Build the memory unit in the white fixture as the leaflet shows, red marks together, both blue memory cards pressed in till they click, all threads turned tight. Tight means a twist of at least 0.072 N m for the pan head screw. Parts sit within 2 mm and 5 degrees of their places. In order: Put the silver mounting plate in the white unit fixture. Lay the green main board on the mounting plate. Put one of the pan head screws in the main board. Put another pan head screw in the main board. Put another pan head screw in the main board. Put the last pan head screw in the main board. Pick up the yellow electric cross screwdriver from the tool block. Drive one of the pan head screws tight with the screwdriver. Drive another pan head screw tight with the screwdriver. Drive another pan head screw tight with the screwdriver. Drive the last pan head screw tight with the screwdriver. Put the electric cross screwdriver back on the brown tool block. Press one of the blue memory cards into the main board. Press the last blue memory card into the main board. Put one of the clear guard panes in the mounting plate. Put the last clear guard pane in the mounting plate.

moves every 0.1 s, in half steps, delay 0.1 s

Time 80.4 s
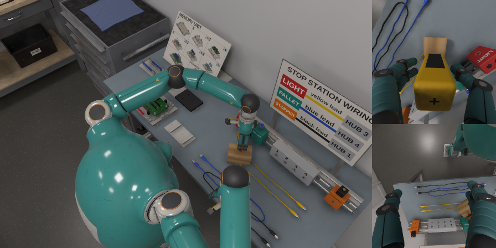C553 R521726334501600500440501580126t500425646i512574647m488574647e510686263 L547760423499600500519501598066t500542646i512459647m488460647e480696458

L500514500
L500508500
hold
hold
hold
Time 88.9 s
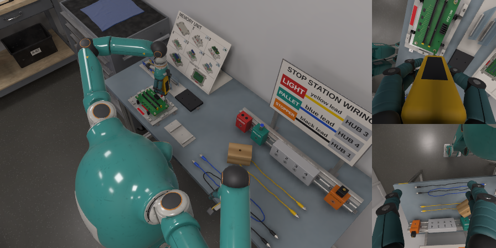C553 R521726334501600500440501580126t500425646i512574647m488574647e510686263 L460756500498600498551502586035t500527645i512474646m488474646e386693501

hold
hold
L499510503
hold
L498508501
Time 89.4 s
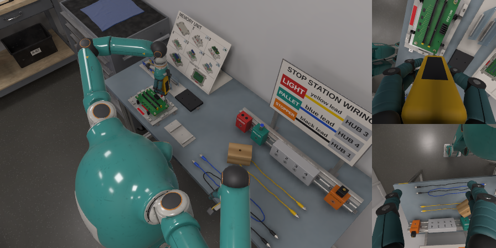C553 R521726334501600500440501580126t500425646i512574647m488574647e510686263 L460756501499600498551502586035t500527645i512474646m488474646e386693501

hold
hold
hold
hold
hold
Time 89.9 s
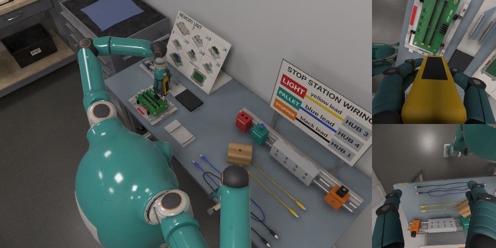C553 R521726334501600500440501580126t500425646i512574647m488574647e510686263 L460757501498600498551502586035t500527645i512474646m488474646e386693501

hold
L498510501
hold
L498508501
hold
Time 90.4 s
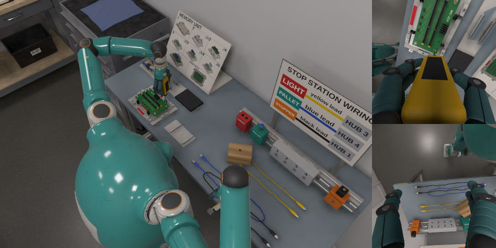C553 R521726334501600500440501580126t500425646i512574647m488574647e510686263 L460757500499600498551502586035t500527645i512474646m488474646e386693501

hold
hold
hold
hold
L499508503
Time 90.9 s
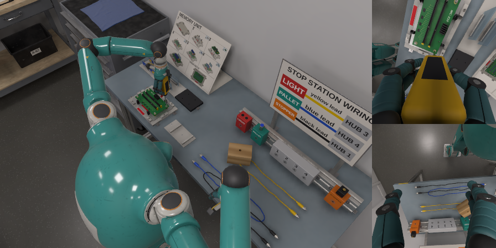C553 R521726334501600500440501580126t500425646i512574647m488574647e510686263 L460757500499600498551502586035t500527645i512474646m488474646e386693501

L501508502
L500508500
hold
hold
hold
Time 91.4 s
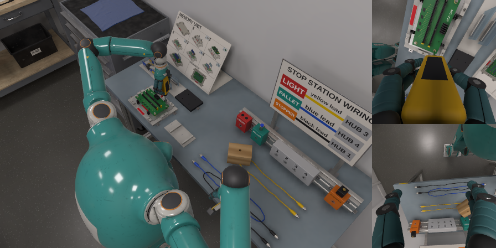C553 R521726334501600500440501580126t500425646i512574647m488574647e510686263 L460757500499600498551502586035t500527645i512474646m488474646e386693501

L498510501
hold
hold
L499508503
Lt500470488m500526491
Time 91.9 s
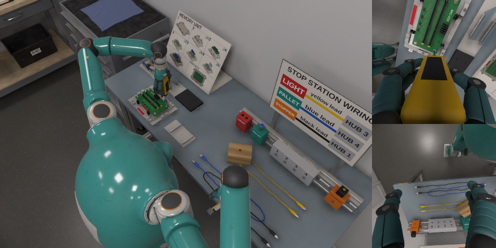C553 R521726334501600500440501580126t500425646i512574647m488574647e510686263 L460757500499600498551502586035t500527645i512474646m488474646e386693501

hold
Li500527490
hold
hold
L499508503500498500500
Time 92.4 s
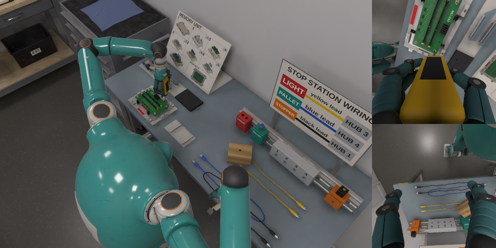C553 R521726334501600500440501580126t500425646i512574647m488574647e510686263 L460757500499600498549502587035t500527645i512473646m488475646e386693501

L499506503500492500500
L498504501498490501500
L498502501498490501500
L498494501501492502500
L498484501
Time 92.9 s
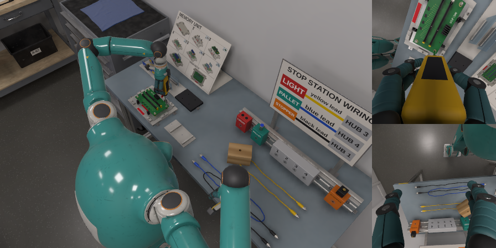C553 R521726334501600500440501580126t500425646i512574647m488574647e510686263 L460757501499600498542503591035t500527645i512474646m488474646e386693501

L494464502
L483452507
L454464520500504500500
L426486535500506500500
L411498541498508501500
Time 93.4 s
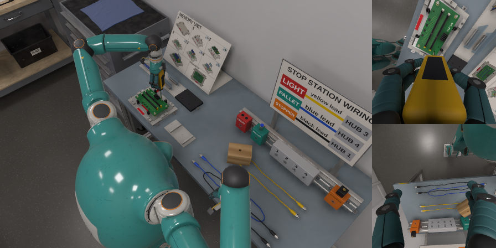C553 R521726334501600500440501580126t500425646i512574647m488574647e510686263 L453749504498600498542502591035t500527645i512474646m488474646e381691499

L407500543498508501500
L407498543500508500500
L409500542500508500500
L414502538501508502500
L425508534501506502500
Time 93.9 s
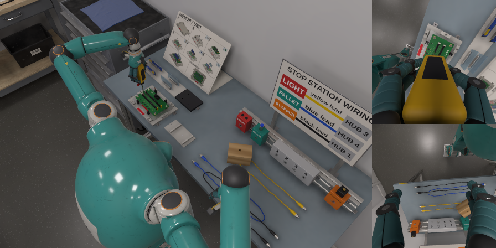C553 R521726334501600500440501580126t500425646i512574647m488574647e510686263 L429749516499600497549503587035t500527645i512474646m488474646e362690488

L452516521500504500500
L480522510500502500500
L497516503
L500508500
hold
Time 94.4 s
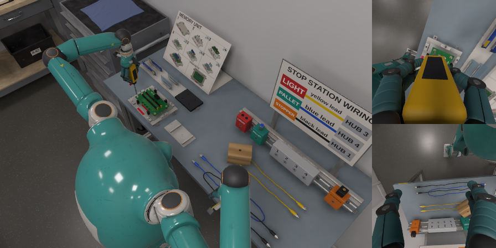C553 R521726334501600500440501580126t500425646i512574647m488574647e510686263 L420753520498600497551503586035t500527645i512474646m488474646e356689483

hold
L500498500
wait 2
L500502500
L500510500
L499514498502500499500
L499512498
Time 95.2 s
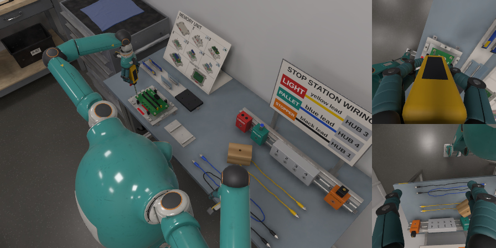C553 R521726334501600500440501580126t500425646i512574647m488574647e510686263 L420755520498600498551503586035t500527645i512474646m488474646e356689483

L500510500
L498510501
L498510501
hold
L497508499
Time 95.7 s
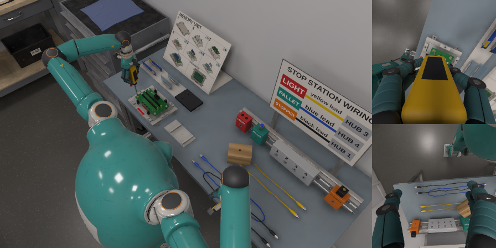C553 R521726334500600500440501580126t500425646i512574647m488574647e510686263 L420755520499600499551502586035t500527645i512474646m488474646e356689483

hold
hold
hold
hold
hold
